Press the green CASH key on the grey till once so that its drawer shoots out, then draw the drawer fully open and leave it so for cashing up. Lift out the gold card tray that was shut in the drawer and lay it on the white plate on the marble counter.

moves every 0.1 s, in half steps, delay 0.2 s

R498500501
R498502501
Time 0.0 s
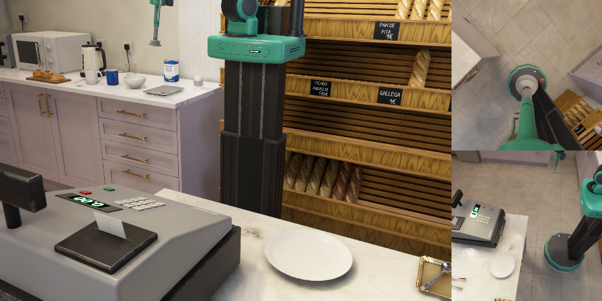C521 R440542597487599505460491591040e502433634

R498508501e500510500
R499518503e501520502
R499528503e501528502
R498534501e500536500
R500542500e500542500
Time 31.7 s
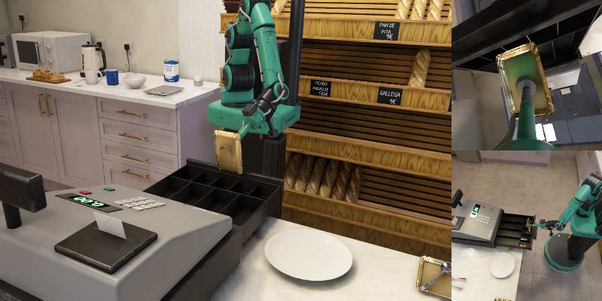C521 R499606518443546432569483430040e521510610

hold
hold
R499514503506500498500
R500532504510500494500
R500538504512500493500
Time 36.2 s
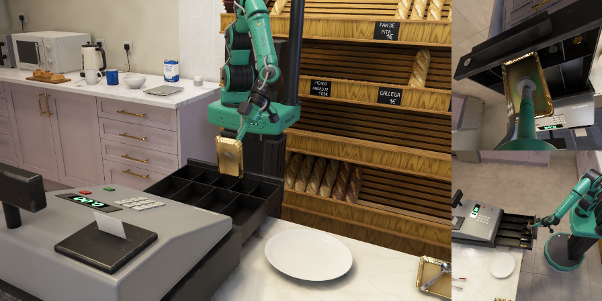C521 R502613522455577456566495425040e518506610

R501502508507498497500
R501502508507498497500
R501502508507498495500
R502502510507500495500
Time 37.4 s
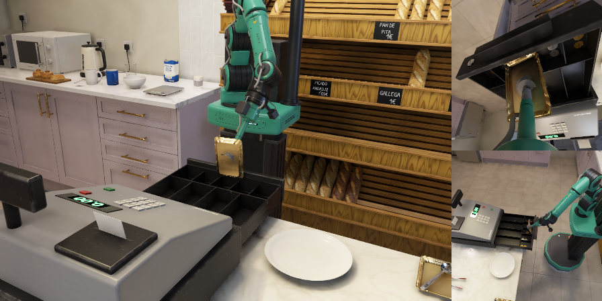C521 R502613522459583463566499425040e517506608

R502502512509498495500
R502502512509498495500
R504502511509498496500
hold
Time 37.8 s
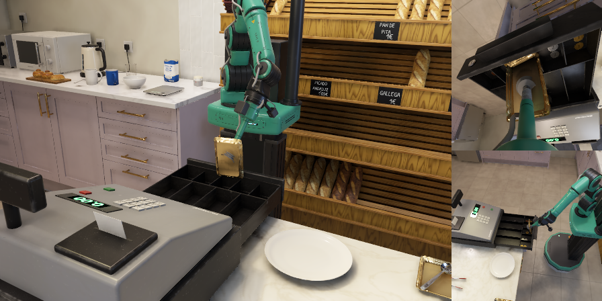C521 R502613522460585465566500425040e516506608

hold
R503502514
hold
hold
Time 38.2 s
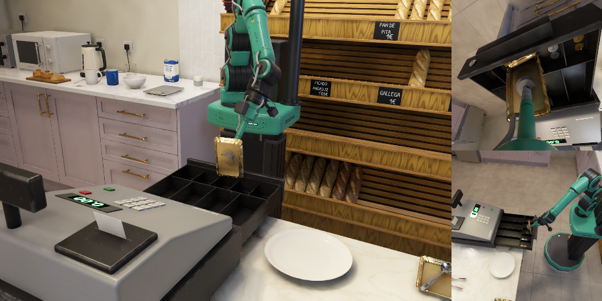C521 R502613522460585466566501425040e516506608

R502502512507498495500
hold
R502502512509498496500
R503502514509498496500
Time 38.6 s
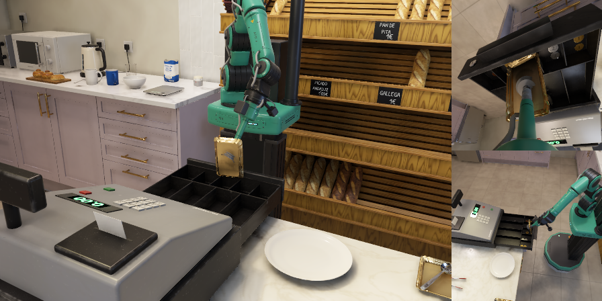C521 R502613522461586467566501425040e516506608

R503502514510498494500
R503502514510498494500
hold
R503502514509496495500
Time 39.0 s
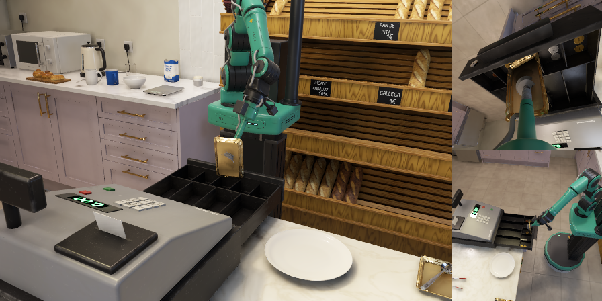C521 R502613522463588470565502424040e516506607

R503502514510498494500
R503502514511498496500
R506502515511496496500
R506502515510498494500
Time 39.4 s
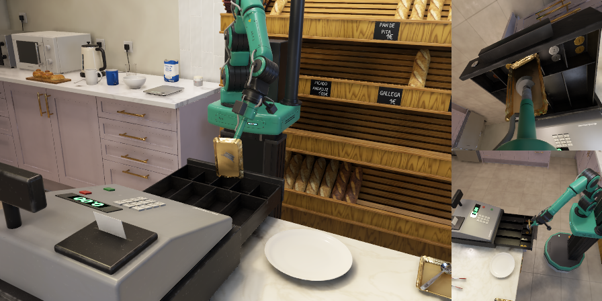C521 R502613522464589473566503425040e516506606

R504502516510498494500
R504502516510498494500
R504502516512496493500
R504502516512496493500
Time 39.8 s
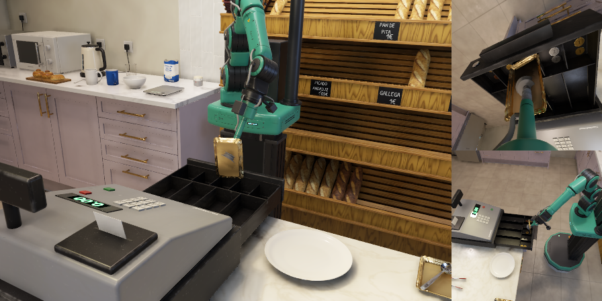C521 R502613522466591475566504425040e515507605

hold
R505502518509498496500
hold
hold
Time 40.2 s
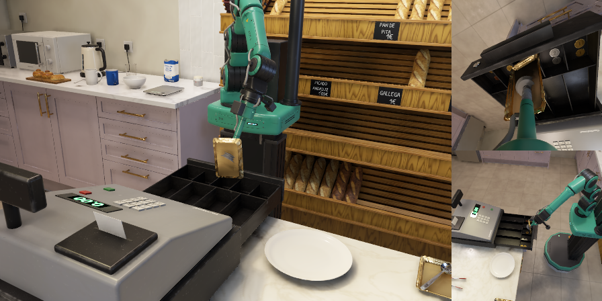C521 R502613522467592478566506425040e515507604

hold
R504502516510496494500
hold
R505502518510498494500
R505502518512498493500
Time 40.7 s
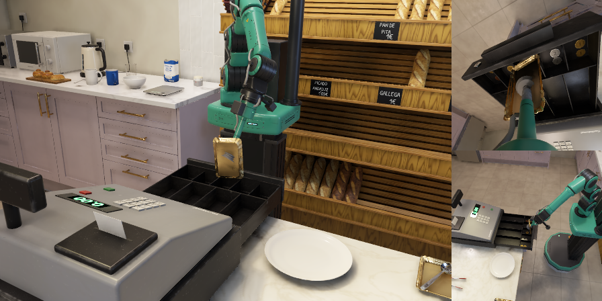C521 R502613522467592479566506425040e515507604

R505502518512496493500
R505502518512496493500
R505502519512498493500
R505502519512498493500
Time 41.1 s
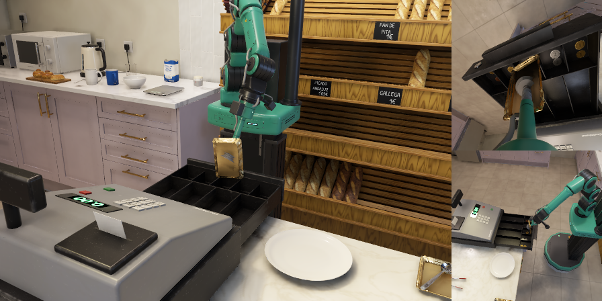C521 R502613522469593481566507425040e515507603

R505502519512496493500
R505502519512496493500
R506502521514496492500
R506502521514496492500
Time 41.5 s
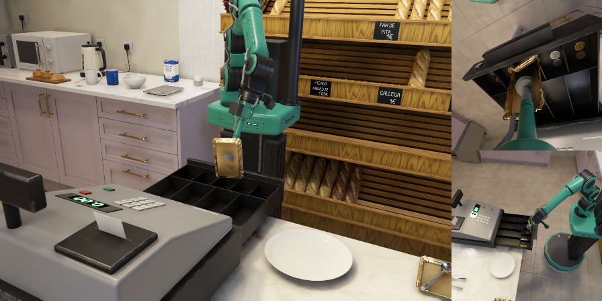C521 R502613522470594484566508425040e514508602

R500498504498500501500
hold
hold
hold
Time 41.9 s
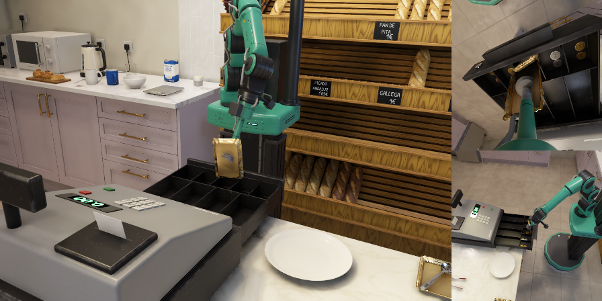C521 R502613521469593482565507424040e515508602

hold
hold
R503498514
R506498517
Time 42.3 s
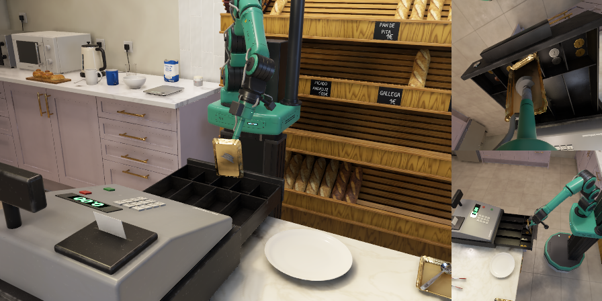C521 R501613521469593482565507424040e515508602

hold
R507500519
R505500519
R506500521
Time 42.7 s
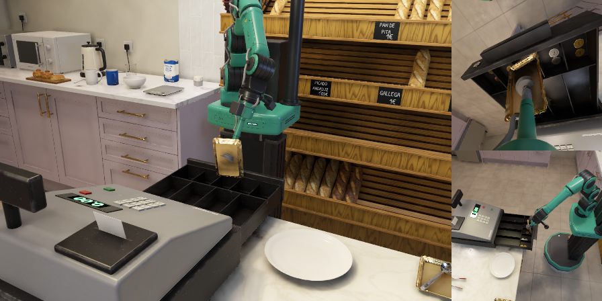C521 R502612521469593481565507424040e515508602

R508500521
R508502521
R509502522
R509502522
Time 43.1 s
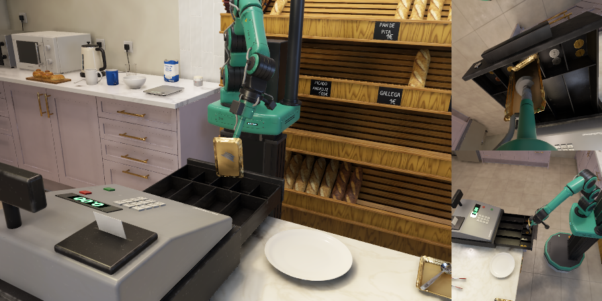C521 R502612522469593481565506424040e515507603

R509504522
R509504522
hold
hold
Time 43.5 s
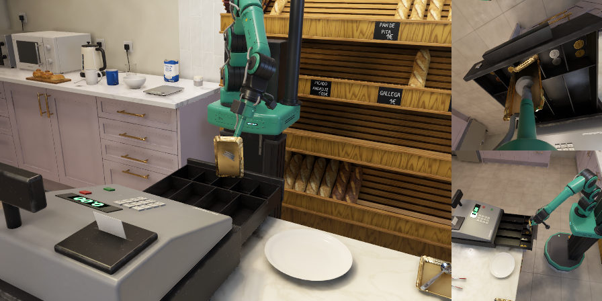C521 R502612522468593480565506424040e515507604

R509504522
R509504524
hold
R510506526
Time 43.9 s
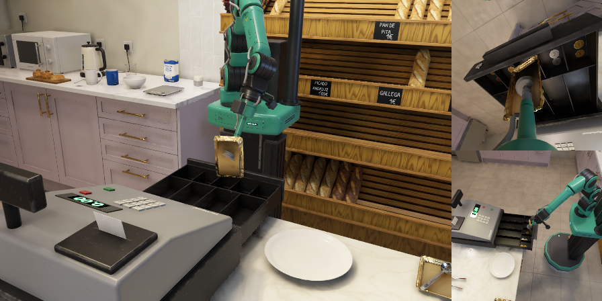C521 R502612523468593480564506424040e515507605

R513506527
R513506527
R511506530
R511506530
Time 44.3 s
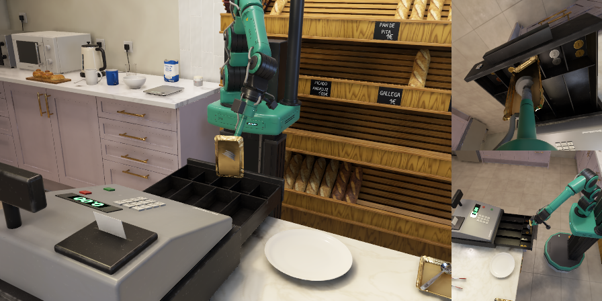C521 R503612523468592479564505423040e515506605

R512508532
R512508532
R515508533
hold
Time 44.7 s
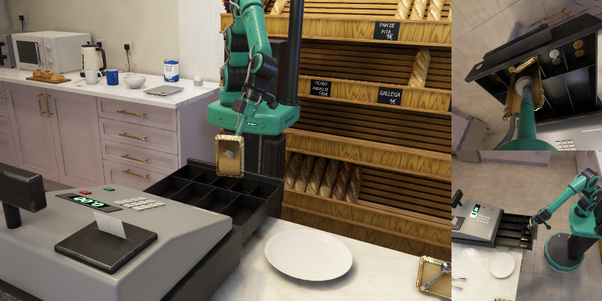C521 R503611524467592478564505423040e515506606

hold
hold
R509510529
R507510523
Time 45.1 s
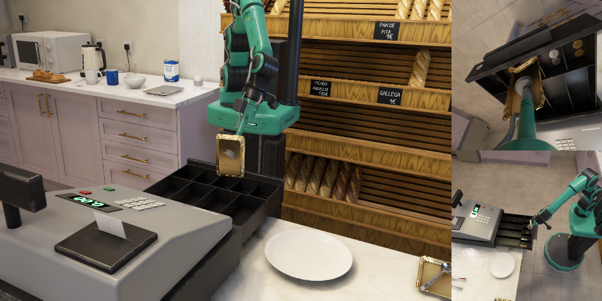C521 R503611524467592478564505423040e516506607

R503510518
R500510511
R496512506
R494514502
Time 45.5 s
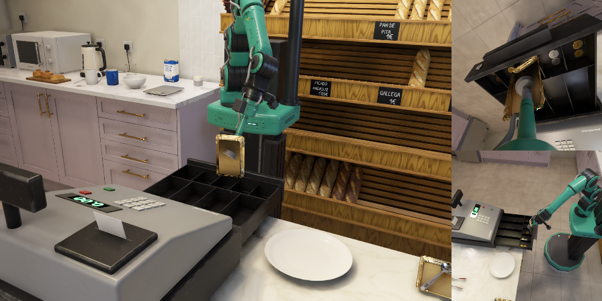C521 R503612523468592479564505423040e515507605

R494512496
R493510494
R493510494
R492508495
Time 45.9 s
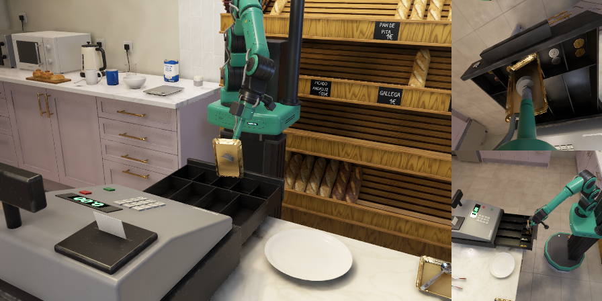C521 R501613520469593482565507424040e515509601

R490506491
R489504489
R489504487
R487504482
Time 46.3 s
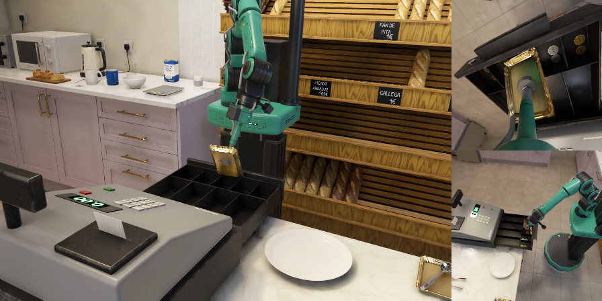C521 R500615517470594483565508425040e514510598

R487506482
R487506483
R487504483
R490502485
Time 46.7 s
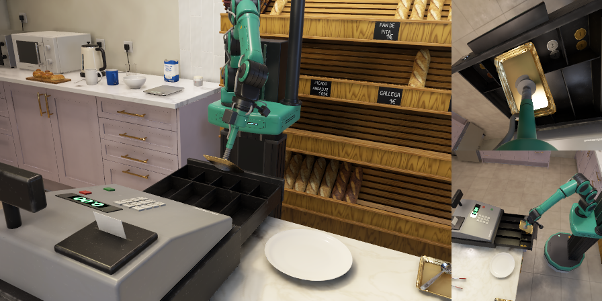C521 R497617513471594484566508425040e513513593

R492502490
R494500496
R497498499
hold
